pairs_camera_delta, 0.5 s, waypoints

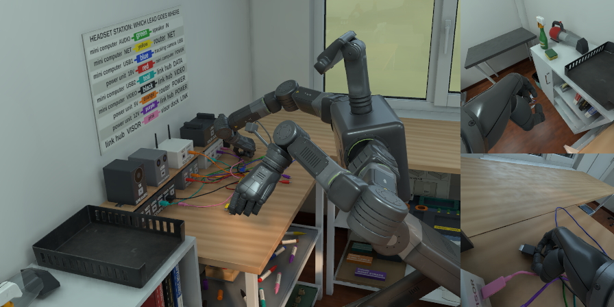R 62 15 2339, -3 73 68, 97 -14 20, 0, tips 18 40 105, 19 55 106, 6 45 70, -10 40 61, -21 40 55. L 22 142 1334, -29 77 57, 56 -34 75, 7, tips 17 -31 107, 18 -62 108, 6 -43 74, -10 -40 66, -22 -39 60. Base. Camera 907, -6 -92 -38

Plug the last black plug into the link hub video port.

R: position x=+21 y=-9 z=+6 rotation rx=-0.4 ry=+2.6 rz=+0.9 thumb thumb_x=+2 thumb_y=+17 thumb_z=-11 index index_x=+3 index_y=-16 index_z=-10 middle middle_x=+0 middle_y=+0 middle_z=-5 ring ring_x=+0 ring_y=+1 ring_z=-4 little little_x=+0 little_y=+0 little_z=-3 | L: position x=+0 y=+1 z=-1 rotation rx=+0.3 ry=-0.6 rz=-0.2 grip=-1 thumb thumb_x=+0 thumb_y=+0 thumb_z=+0 index index_x=+0 index_y=-1 index_z=+0 middle middle_x=+0 middle_y=+0 middle_z=-1 ring ring_x=+0 ring_y=+0 ring_z=+0 little little_x=+0 little_y=+0 little_z=+0 | base forward=+0 left=+0 turn_left=+0.0
